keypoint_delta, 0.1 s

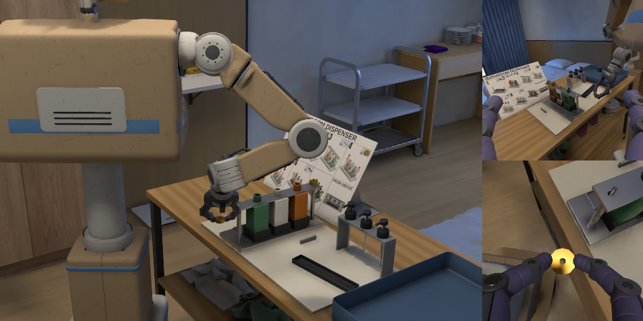R -60 808 1572, -6 82 56, 99 0 10, 20, tips 0 -19 146, 0 18 147. L -490 524 1802, 99 7 -15, -16 7 -99, 126, tips 0 75 146, 0 -74 147. Base. Camera 1784, 0 37 93, 100 0 0

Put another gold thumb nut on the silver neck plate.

R519480543511498502481498501t500517493i500476489 L501500501499500499499500499
